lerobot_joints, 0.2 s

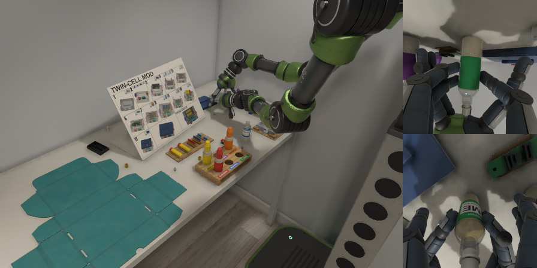R joints -3 26 64 36 -69 116, 659 -136 856, 0 0 -100, -50 -86 0, 126, tips 0 -75 146, 12 74 147, -12 74 146. L joints -36 16 61 -74 -38 -21, 657 -133 877, 68 -59 -44, 65 76 -1, 25, tips 0 21 145, 12 -21 146, -12 -20 146. Torso joints 697. Base. Camera -121 891 1545, 55 -61 -57, -73 -69 3
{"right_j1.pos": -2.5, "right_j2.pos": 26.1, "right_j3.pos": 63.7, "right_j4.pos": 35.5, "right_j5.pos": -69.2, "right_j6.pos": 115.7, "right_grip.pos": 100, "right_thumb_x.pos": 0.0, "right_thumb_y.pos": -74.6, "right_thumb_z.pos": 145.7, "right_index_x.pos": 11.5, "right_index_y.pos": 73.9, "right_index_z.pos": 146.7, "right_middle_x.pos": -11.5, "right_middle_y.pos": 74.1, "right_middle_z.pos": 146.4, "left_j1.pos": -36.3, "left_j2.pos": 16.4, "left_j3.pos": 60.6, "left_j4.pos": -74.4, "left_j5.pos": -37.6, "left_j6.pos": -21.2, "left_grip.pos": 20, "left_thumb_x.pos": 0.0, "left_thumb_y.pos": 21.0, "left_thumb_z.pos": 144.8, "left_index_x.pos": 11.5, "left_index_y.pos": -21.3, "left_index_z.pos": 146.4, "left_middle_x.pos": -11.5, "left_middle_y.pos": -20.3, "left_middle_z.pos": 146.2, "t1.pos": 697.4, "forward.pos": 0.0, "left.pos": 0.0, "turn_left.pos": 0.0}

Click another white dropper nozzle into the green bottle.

{"right_j1.pos": -2.5, "right_j2.pos": 26.1, "right_j3.pos": 62.3, "right_j4.pos": 35.8, "right_j5.pos": -68.4, "right_j6.pos": 115.0, "right_grip.pos": 100, "right_thumb_x.pos": 0.0, "right_thumb_y.pos": -74.9, "right_thumb_z.pos": 145.6, "right_index_x.pos": 11.5, "right_index_y.pos": 74.3, "right_index_z.pos": 146.5, "right_middle_x.pos": -11.5, "right_middle_y.pos": 74.3, "right_middle_z.pos": 146.3, "left_j1.pos": -36.2, "left_j2.pos": 16.4, "left_j3.pos": 60.6, "left_j4.pos": -74.3, "left_j5.pos": -37.5, "left_j6.pos": -21.3, "left_grip.pos": 8, "left_thumb_x.pos": 0.0, "left_thumb_y.pos": 6.6, "left_thumb_z.pos": 139.7, "left_index_x.pos": 11.5, "left_index_y.pos": -9.0, "left_index_z.pos": 142.5, "left_middle_x.pos": -11.5, "left_middle_y.pos": -9.2, "left_middle_z.pos": 142.6, "t1.pos": 697.1, "forward.pos": -0.1, "left.pos": 0.0, "turn_left.pos": 0.0}
